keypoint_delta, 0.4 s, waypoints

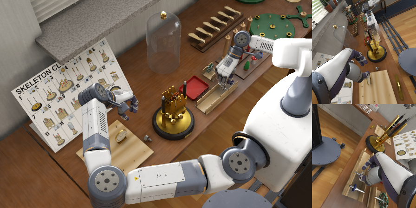R 301 1246 1014, 6 100 -6, -72 0 -69, 9, tips 15 30 124, 15 63 125, 7 44 74, -10 40 66, -22 39 59. L -119 1038 710, 15 98 -9, -50 0 -86, 25, tips 15 -27 124, 24 -67 125, 7 -67 125, -10 -41 66, -22 -39 59. Base. Camera 1322, -2 81 59, 100 2 0

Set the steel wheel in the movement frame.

R502531500497500497504500503t500500500i500500500m500500500r500500500l500500500 L500500500498500496502500504t500500500i500499500m500499500r500500500l500500500 B500500500
